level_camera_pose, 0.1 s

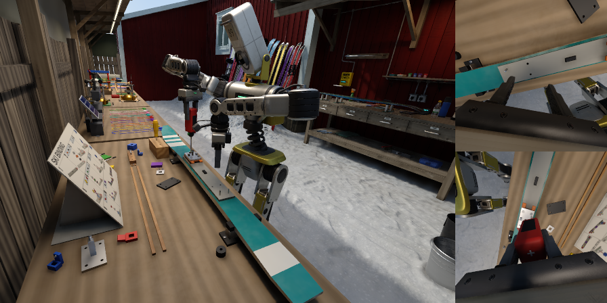R -154 217 989, 1 100 1, -54 1 -84, 42. L -18 339 781, 0 100 0, 1 0 100, 65. Base. Camera 515, 2 36 93, 100 -6 0
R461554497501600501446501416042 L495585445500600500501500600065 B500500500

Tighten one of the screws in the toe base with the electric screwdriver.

R462554497501600500446500416032
